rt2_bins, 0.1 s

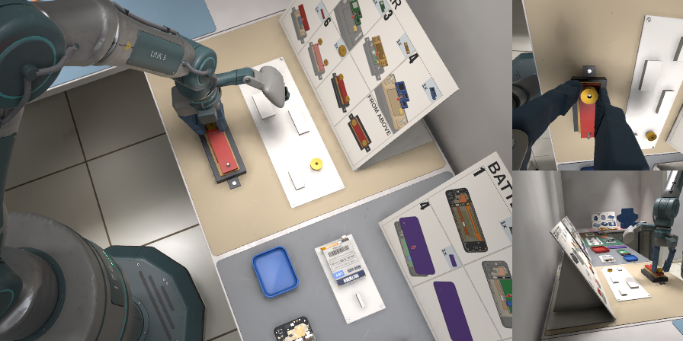R 505 162 55, 10 -5 -99, 93 -35 11, 29. Camera 380 -287 1033, 14 30 -94, 88 -47 -2

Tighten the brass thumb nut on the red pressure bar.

0 128 128 128 128 128 128 157
